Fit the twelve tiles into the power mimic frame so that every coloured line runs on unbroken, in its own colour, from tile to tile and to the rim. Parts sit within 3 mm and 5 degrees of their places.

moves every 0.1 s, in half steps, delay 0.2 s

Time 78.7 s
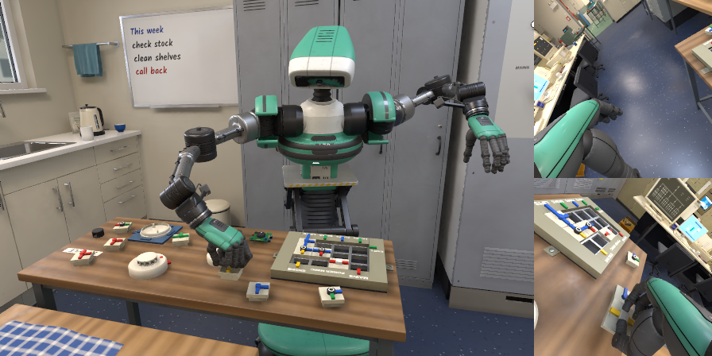C517 R478609430503600499597497477004t518533606i518560608m507544566r490541558l479540553e446549514 L649566491500600501499499600096t515512623i521394624m504394625r487393622l472396602e668517598

R592498548499502498500e482494517
R592500548501502498500e489494511
R592498548502502499500m500501499r500501499l500501499
R590502548500504500500
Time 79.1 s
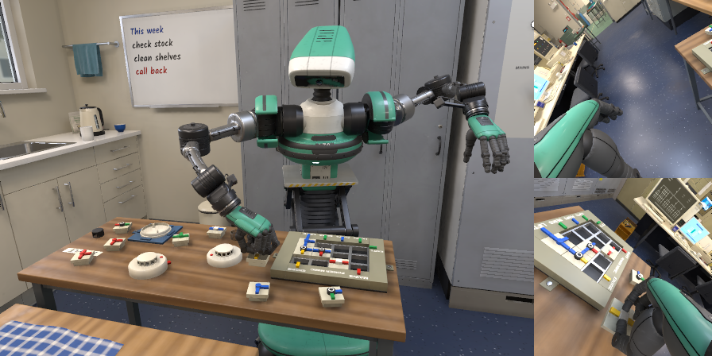C517 R495606438502600499597497476005t518533606i518560608m507544564r490542556l478541552e440546519 L649566491500600501499499600096t515512623i521394624m504394625r487393622l472396602e668517598

R579504541
R563512535
R541516522
R519514509502500499500
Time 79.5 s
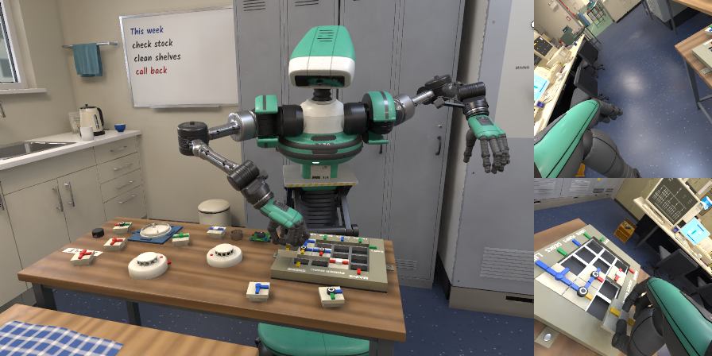C517 R514606448502600498596497474005t518533606i518560608m507545563r490543555l478542551e440545519 L649566491500600501499499600096t515512623i521394624m504394625r487393622l472396602e668517597

R507508502
hold
hold
hold
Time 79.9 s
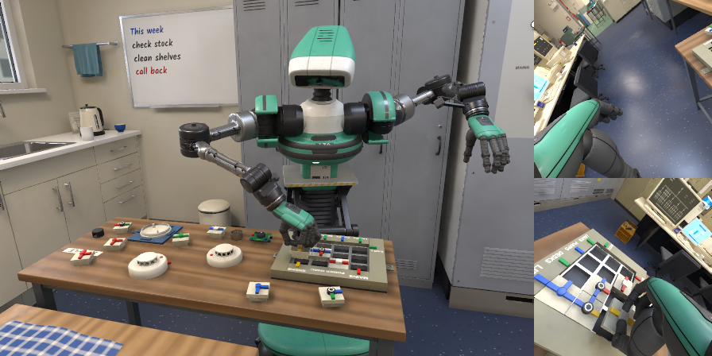C517 R520609451503600499596497474005t518533606i518560608m507545563r490543555l478542551e441546518 L649566491500600501499499600096t515512623i521394624m504394625r487393622l472396602e668517598

R498506501
R497512503
R497516503
R497518503e500500500
R499516502
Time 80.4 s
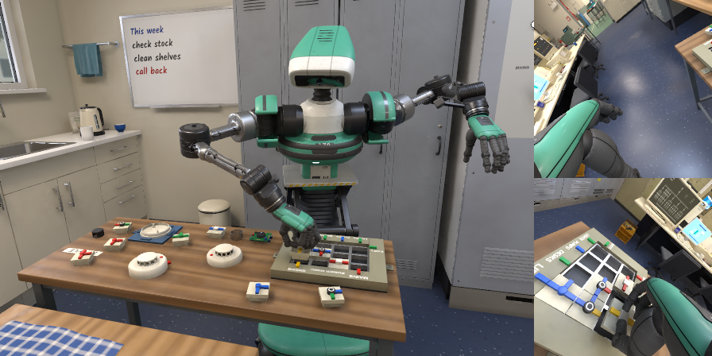C517 R520611451503600499596497474005t518533606i518560608m507545563r490543555l478542551e441547518 L649566491500600501499499600096t515512623i521394624m504394625r487393622l472396602e668517598

R500512500
R500510500
R500506500
R499502502
